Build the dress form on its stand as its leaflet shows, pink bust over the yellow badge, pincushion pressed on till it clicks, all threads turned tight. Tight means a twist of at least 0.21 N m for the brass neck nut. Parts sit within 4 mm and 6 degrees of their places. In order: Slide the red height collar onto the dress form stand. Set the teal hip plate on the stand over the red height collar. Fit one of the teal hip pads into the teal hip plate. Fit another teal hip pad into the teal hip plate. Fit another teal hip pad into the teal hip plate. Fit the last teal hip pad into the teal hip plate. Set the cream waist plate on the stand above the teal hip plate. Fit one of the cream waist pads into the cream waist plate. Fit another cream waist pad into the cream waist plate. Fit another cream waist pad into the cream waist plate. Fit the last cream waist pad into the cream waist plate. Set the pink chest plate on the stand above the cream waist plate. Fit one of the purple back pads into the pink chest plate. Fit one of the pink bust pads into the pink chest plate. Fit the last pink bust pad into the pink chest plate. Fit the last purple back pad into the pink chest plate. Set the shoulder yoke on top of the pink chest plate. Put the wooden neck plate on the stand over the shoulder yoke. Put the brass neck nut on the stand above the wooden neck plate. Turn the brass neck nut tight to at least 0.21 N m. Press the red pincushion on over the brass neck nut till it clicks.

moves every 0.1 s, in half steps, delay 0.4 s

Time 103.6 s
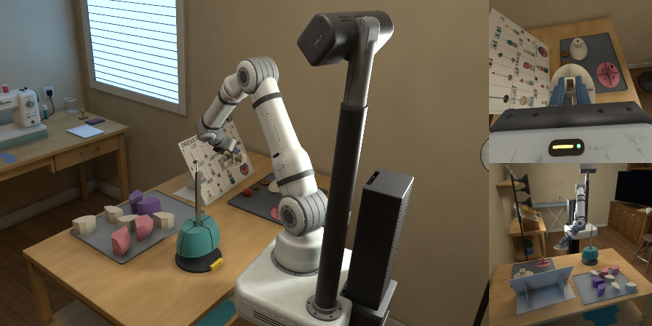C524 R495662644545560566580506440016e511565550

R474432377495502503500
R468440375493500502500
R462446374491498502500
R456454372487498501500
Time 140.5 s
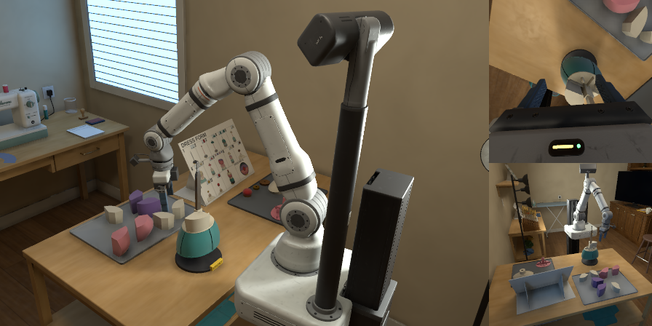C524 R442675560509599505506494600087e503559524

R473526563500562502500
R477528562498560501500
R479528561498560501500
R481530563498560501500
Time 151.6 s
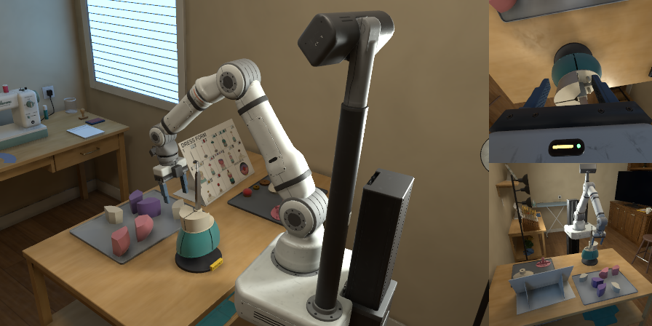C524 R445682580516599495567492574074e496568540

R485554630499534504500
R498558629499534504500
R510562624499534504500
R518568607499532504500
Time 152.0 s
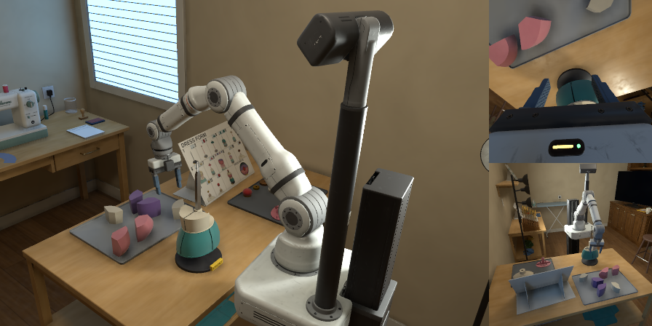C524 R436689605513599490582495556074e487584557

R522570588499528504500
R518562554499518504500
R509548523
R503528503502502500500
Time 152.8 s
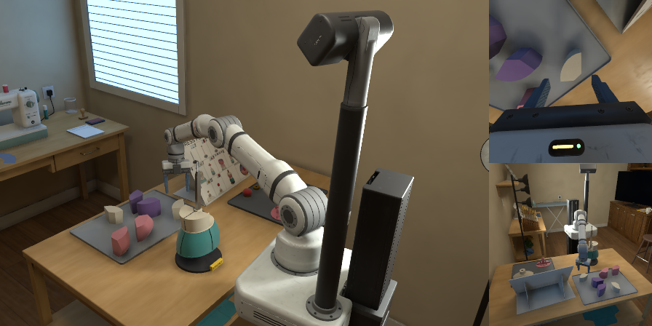C524 R438712643504599484597500522074e487622583

R500516498
R501534494
R502548490
R502550490
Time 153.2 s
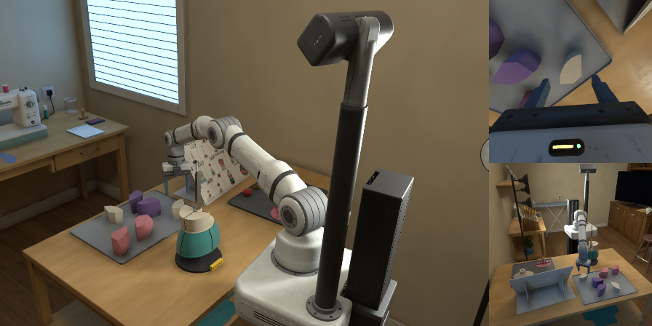C524 R438714643505599485598499522074e487622583

R502548492
R501538494
R501520496
hold
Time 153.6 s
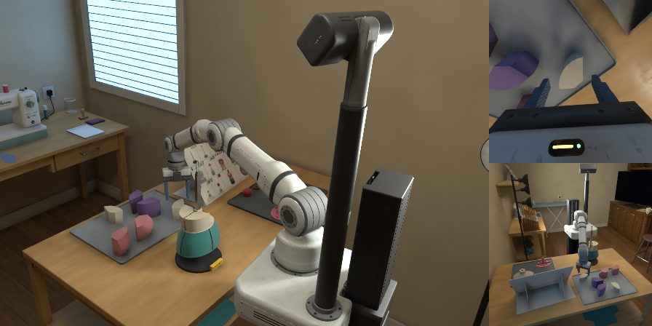C524 R438721642505599485598499522074e486624583

hold
hold
hold
R500500500500500502493
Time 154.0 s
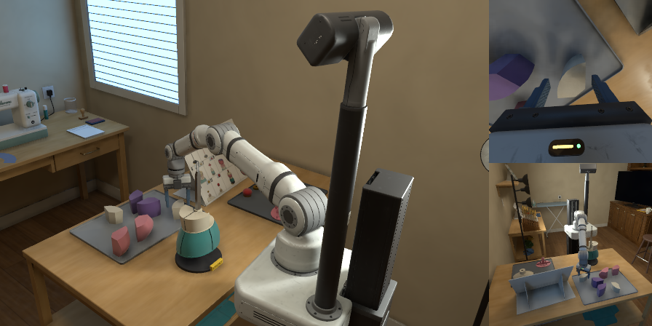C524 R439727641504599485598499522074e486628583

hold
R502500500500500500500
R500500500500500500493
R500500500500500500493
R500500500500500500493
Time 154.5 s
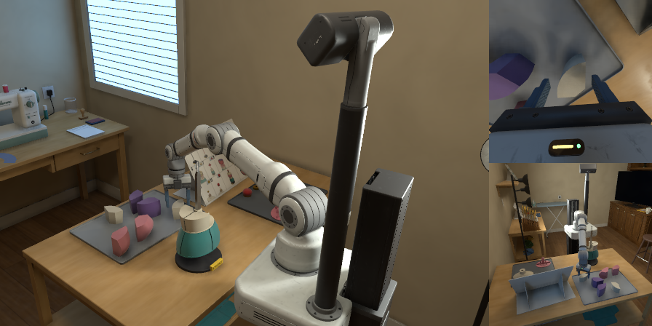C524 R439727641504599484598500522074e486628583

R500498500500500500493
R500498500500500500493
R500498500500500500493
R502500500500500500493
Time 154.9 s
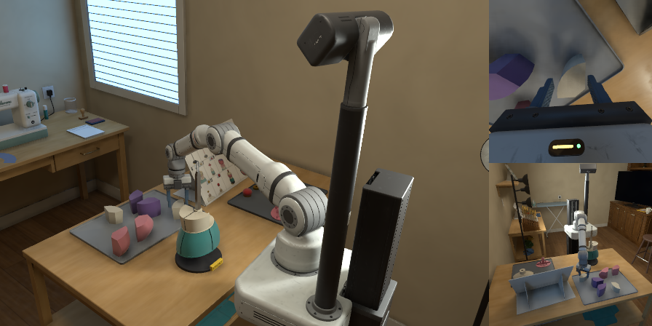C524 R439727641504599484598500522056e486628584

hold
R500500500500500500493
R500500500500500500504
hold
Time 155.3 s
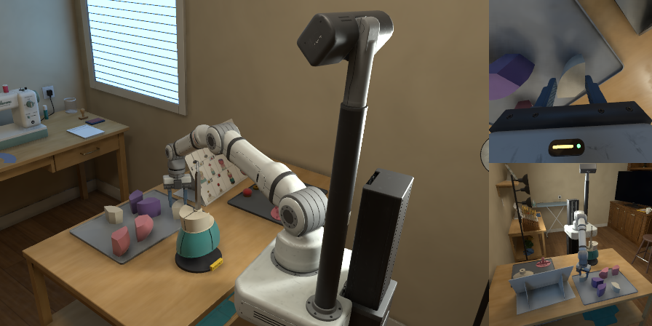C524 R439727641504599484598500522048e486628584

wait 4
R500488498
R500468498
R500438490502506500500
R505414472502518500500
R510396451500532500500
R519392430500542500500
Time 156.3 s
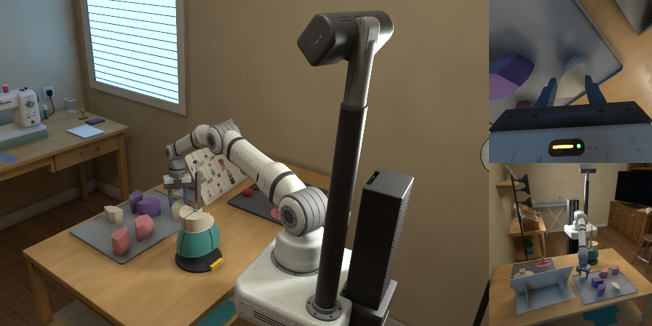C524 R439727641504599484598500522048e486627584

R527396414500548500500
R535404404500548500500
R543414399498548500500
R549422397498546500500
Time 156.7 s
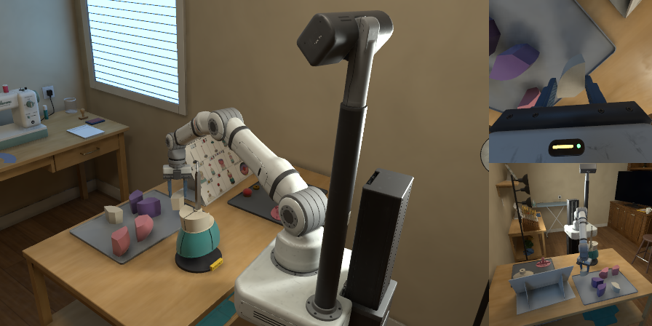C524 R440709634501599485600500507048e490604576

R557432392498546500500
R561440389496544499500
R560458393496538499500
R557482400496528499500
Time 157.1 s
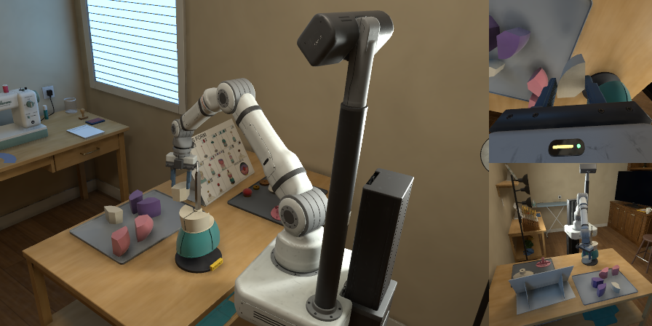C524 R446692618496599486597501478048e497583565

R545502416498518500500
R531512440
R519512465
R508508485
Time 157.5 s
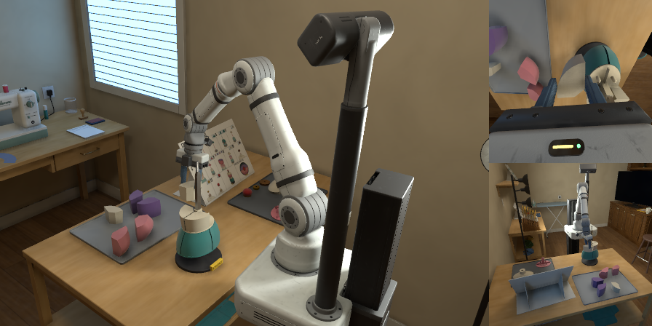C524 R458680596492599487586501450048e509565548

hold
hold
hold
R502506492500502500500
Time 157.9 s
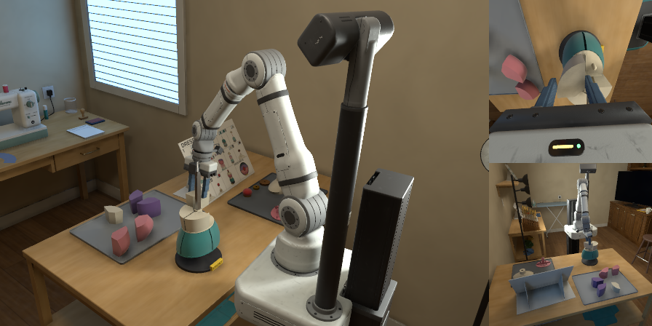C524 R465682583491599487582501443048e514559540

R503514486
R501522486
R499528494
R500530500
R500526500
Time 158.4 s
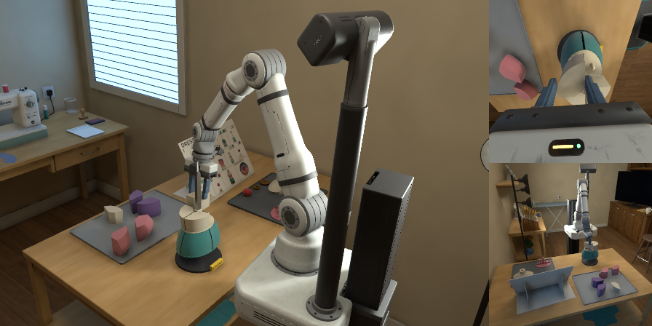C524 R465682582491599487582500443048e514559540

R500516500
hold
hold
hold
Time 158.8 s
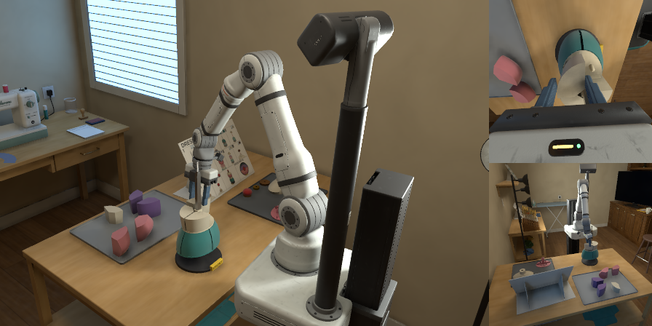C524 R465688580491599487582500442048e512561542

R502498499500500500526
hold
R500500500
hold
hold
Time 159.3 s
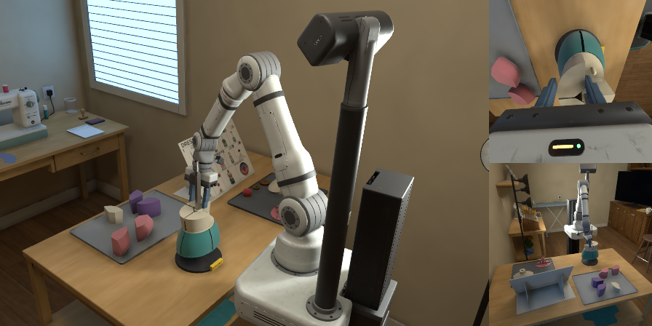C524 R465690580491599487582500442048e511561543

hold
hold
hold
R501488502
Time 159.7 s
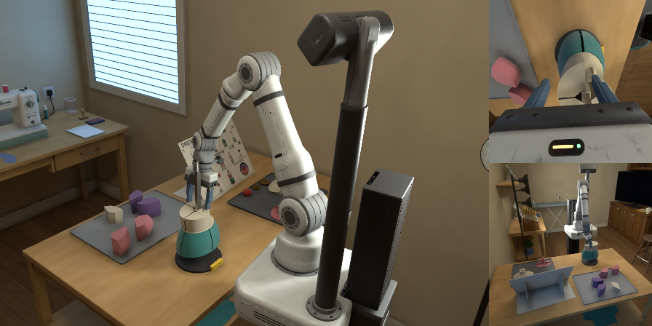C524 R465690580491599487582500442074e511561543

R503466505
R501452515504496499500
R495456530509492496500
R479480553518484494500
R459512577527472490500
R436536594536464488500
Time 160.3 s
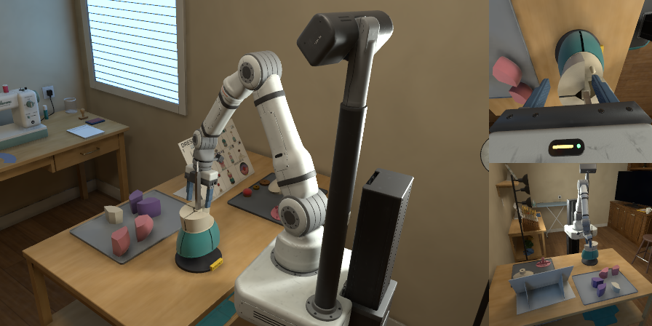C524 R465687581491599487582500442074e512560542

R416544601542458489500
R400544600543454492500
R388542590543454494500
R379542578542452498500
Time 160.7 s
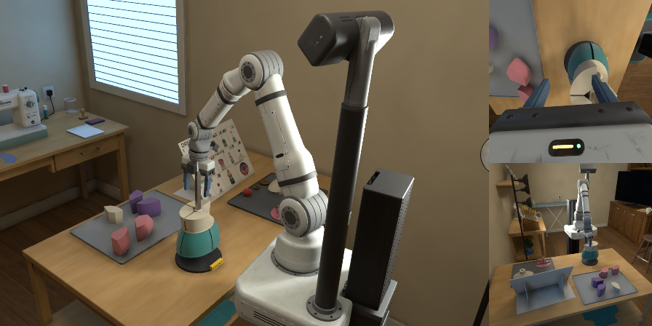C524 R462682590495600498588503452074e510561542

R369542565539452499500
R365540550537450501500
R360542536534450502500
R358544519532448504500
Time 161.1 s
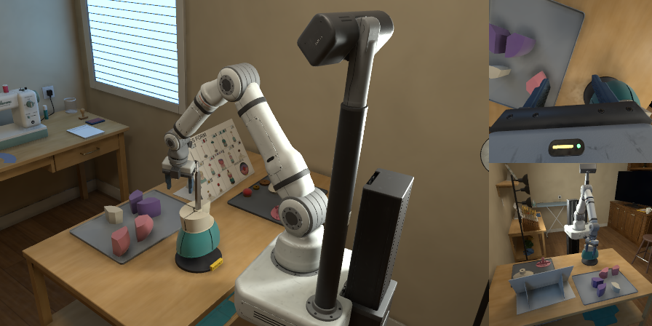C524 R440692612498596528599506486074e491576550

R355544502530446505500
R362548492527448507500
R376552487521454505500
R403552491516466504500
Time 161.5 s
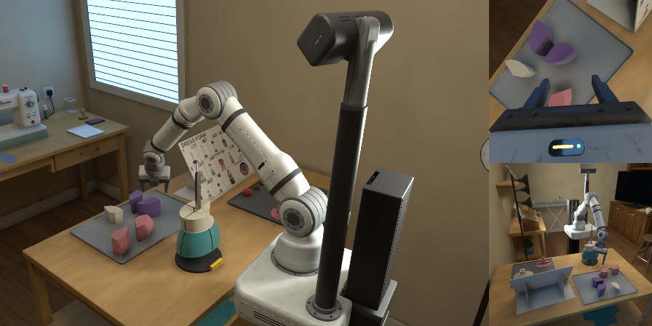C524 R412700622485587548597505522074e477592552

R436542503510480502500
R467528509
R488512507
R498502501500498500500
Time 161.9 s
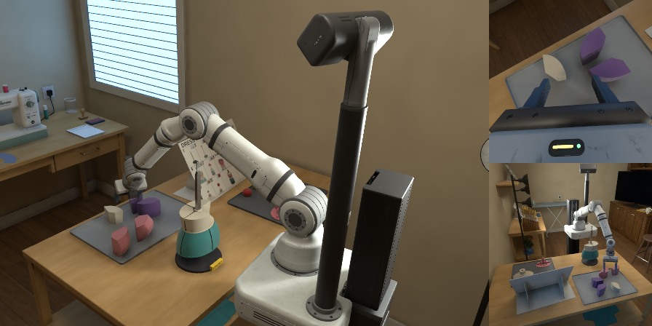C524 R389709621468578553586501551074e468604552

hold
hold
R494514509
R488528518
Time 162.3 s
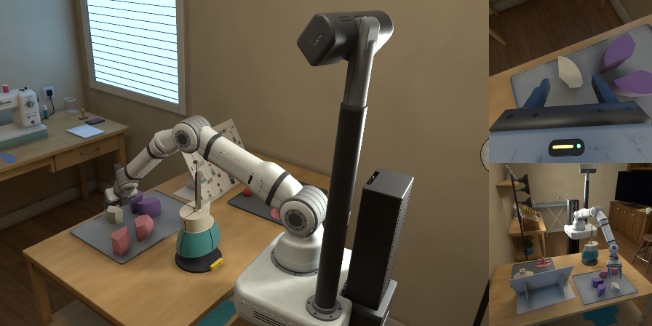C524 R380715621462576553581499558074e464613553

R482540524
R481540528
R482534524
R487528521
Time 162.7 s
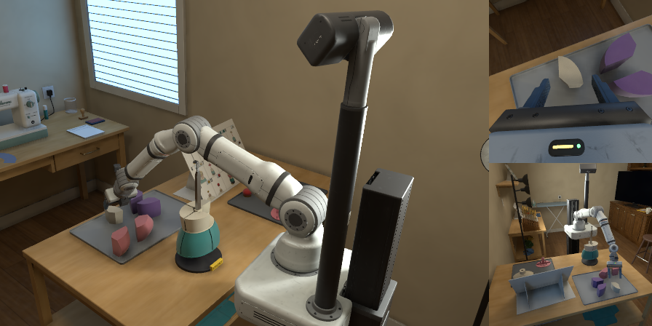C524 R379716622462576553581499559074e464614553

R491516510
hold
hold
R500498500
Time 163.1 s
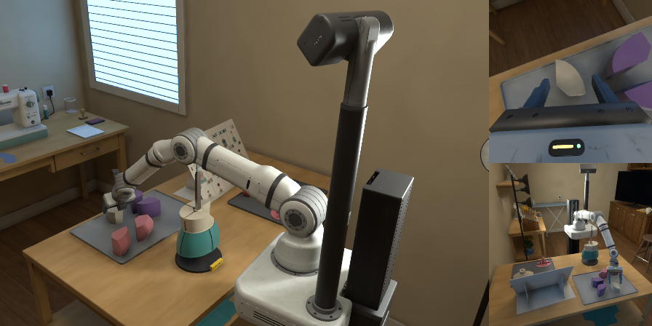C524 R375725628462576553581499559074e461627557

hold
hold
R500498500500500502493
hold
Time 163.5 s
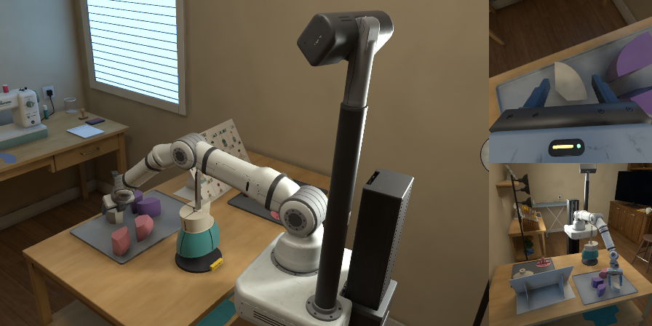C524 R374726628462576553581499559074e461628557

R500500500500500500500
R500500500500500500493
hold
R502498500500500500493
hold
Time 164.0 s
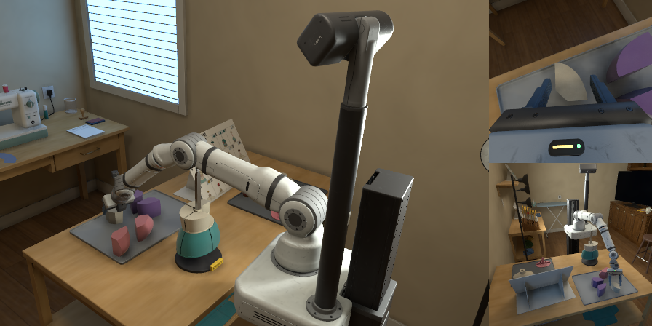C524 R374726629462576553581500559067e461628557

R500500498500500500493
hold
R500500500500500500493
hold
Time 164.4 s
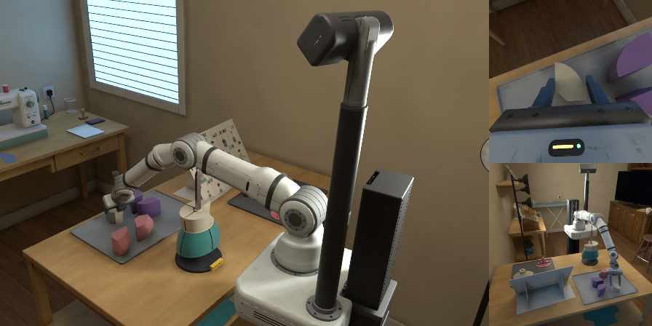C524 R374726629462576553581500559054e461628557

hold
hold
hold
hold
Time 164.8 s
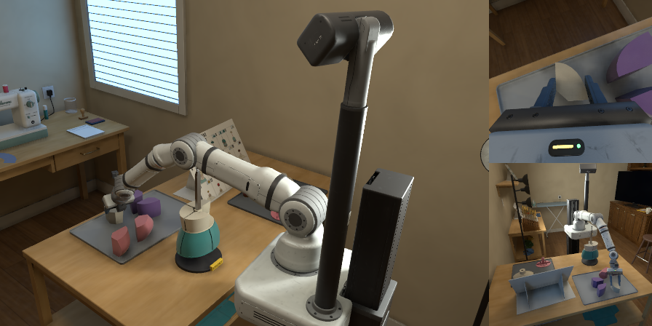C524 R374726629462576553581500559050e461628557

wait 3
R500490500
R500470500
R510450500500506500500
R531438501496516499500
R555434503494530499500
R581436505494544499500
R602442504494554499500
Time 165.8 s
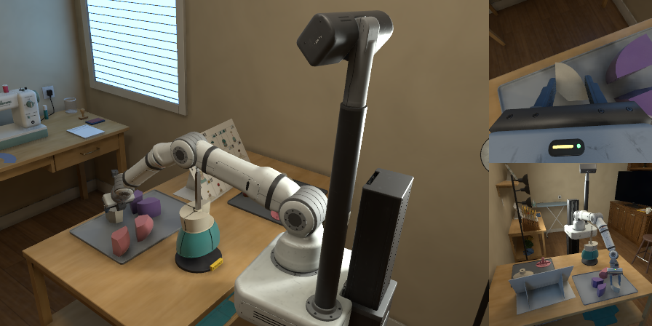C524 R374724629462576553581500559050e462627557

R615446501496560499500
R622458496500562500500
R627474491502562499500
R626500487505558497500
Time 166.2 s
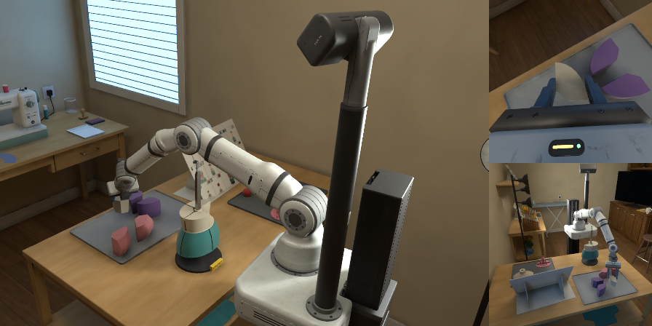C524 R384711629472577557591501542050e465613555

R624528482505554497500
R603556481505544495500
R571576486503530495500
R539578491501516496500
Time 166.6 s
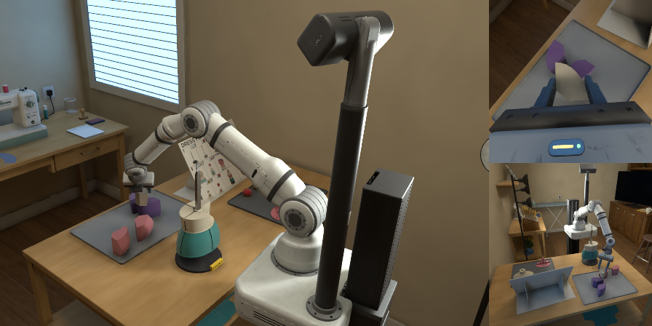C524 R411703628500578563600502497050e472598552

R517562496
R507536498
R502516499
hold
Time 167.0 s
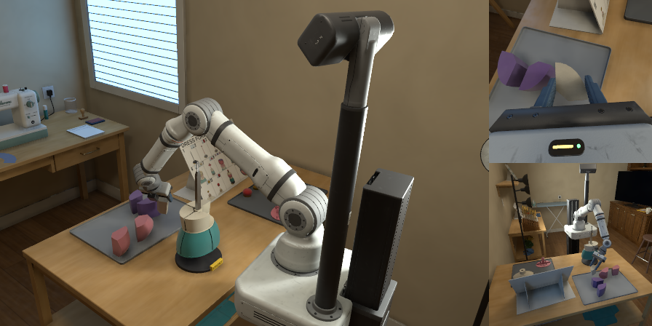C524 R428712625517576563596501473050e471600553

hold
hold
R500510500
R500520500
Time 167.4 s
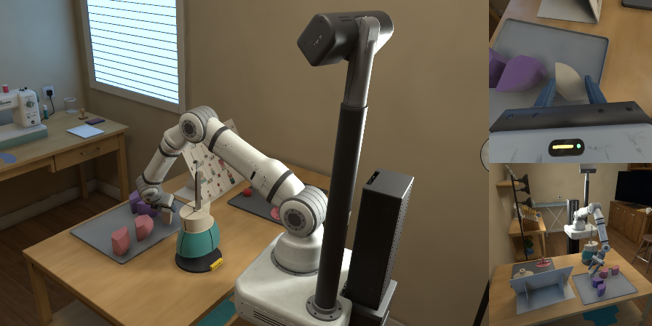C524 R430721625519576562595500470050e469606555

R500524500502500500500
R498520500
R498512500
hold
hold
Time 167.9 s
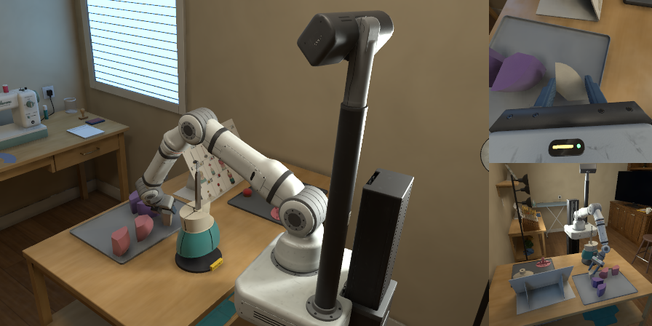C524 R430724625519576562595500470050e468607555

R502500499
hold
R500500500500500500524
hold
hold
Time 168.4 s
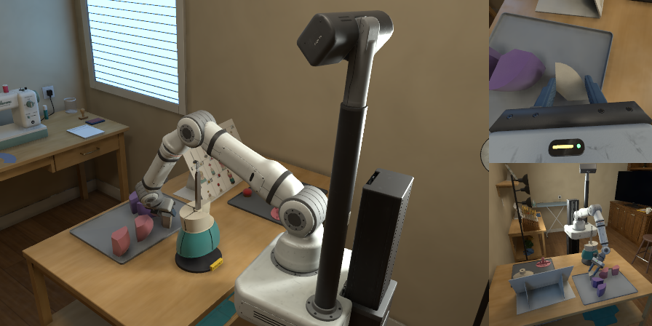C524 R430726625519575563595501470050e467609556

hold
hold
hold
hold
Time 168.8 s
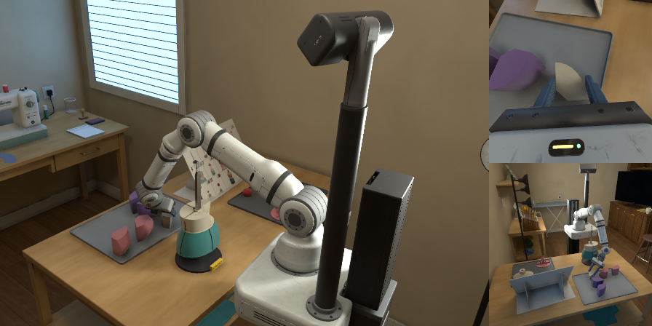C524 R430726625519575563595501470060e467610556

hold
R499490494
R494474480
R496462472496502499500
R505458472493506496500
R522468485481510493500
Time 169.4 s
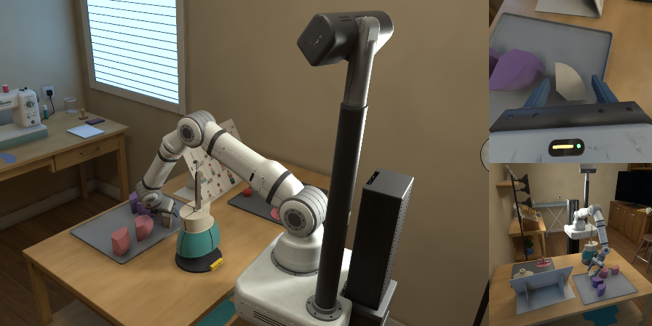C524 R430726625519575563595501470074e467610556

R539484501469514493500
R547496511458516494500
R542500512451514501500
R527496508448510510500
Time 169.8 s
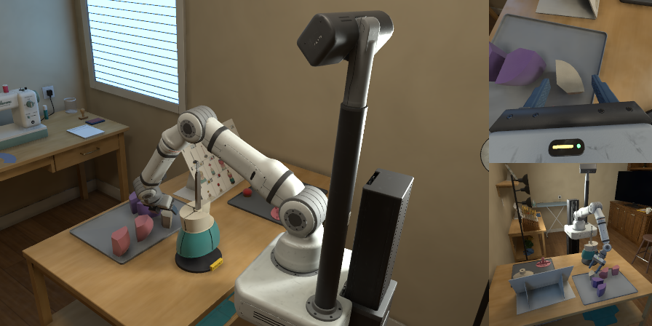C524 R430720620521576561595499469074e468604553

R511490507448506518500
R494482509450500527500
R478472513452496538500
R471470518459494542500
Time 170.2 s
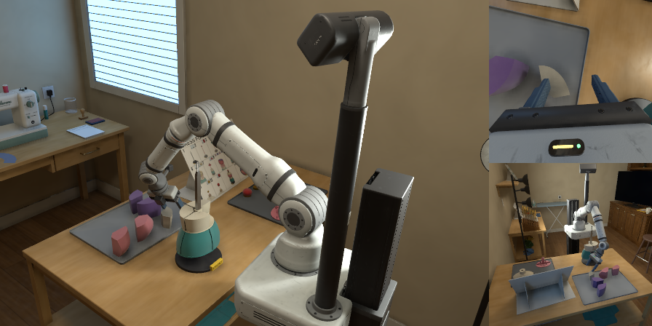C524 R438718621529588537591486462074e474602559

R468474521470492540500
R472492516480494532500
R480512507491496520500
R490520500495498511500
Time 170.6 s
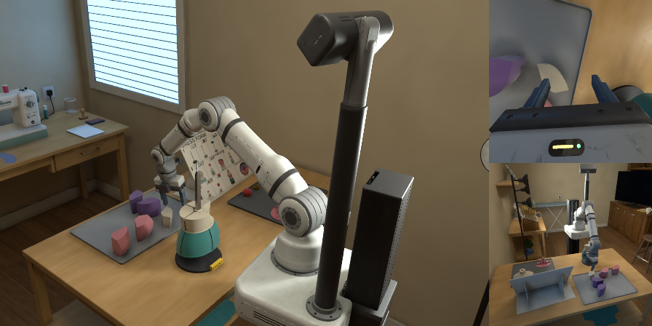C524 R438715623512599503593489465074e483601568

R494512499
hold
R502500500
hold
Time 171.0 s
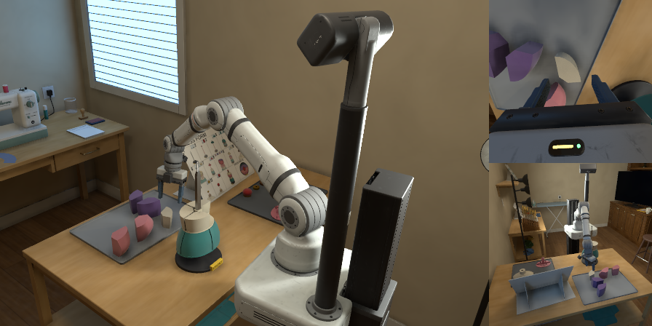C524 R432713626490599488595506470074e487604574

hold
hold
R497516497
R495534495
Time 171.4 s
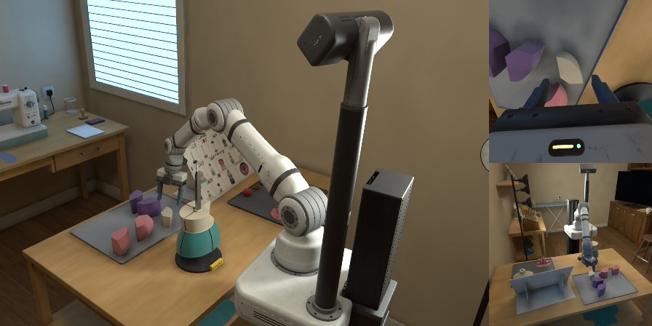C524 R432714626489598487595507470074e487604575

R494550492
R494550492
R494546492
R496536493
R497522495
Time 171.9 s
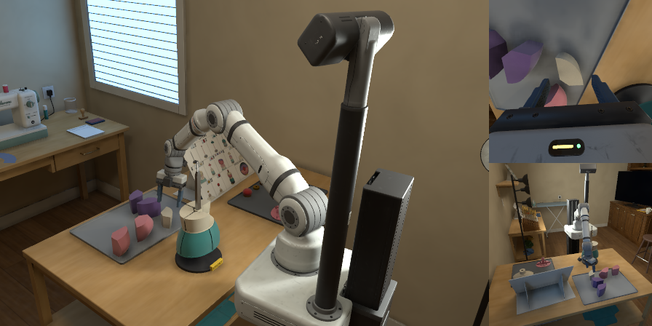C524 R431718625489598487595507470074e486606575

hold
hold
hold
R500500500500500500493
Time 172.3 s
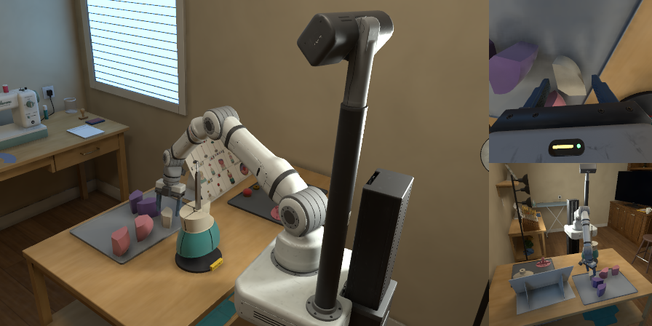C524 R430727624489598487595507470074e484612576

hold
hold
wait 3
R502500500500500500493
hold
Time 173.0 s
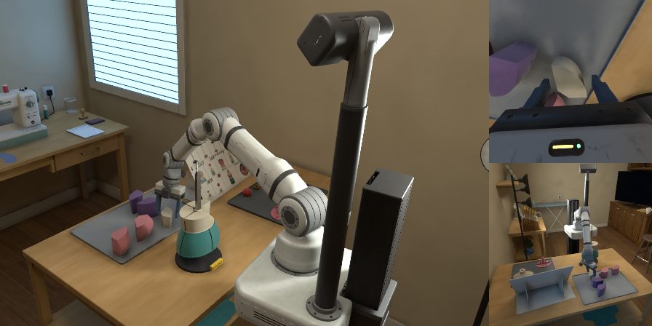C524 R430728624489598487595507470074e484613576

R500500500500500500493
R500498500
R500498500500500500493
hold
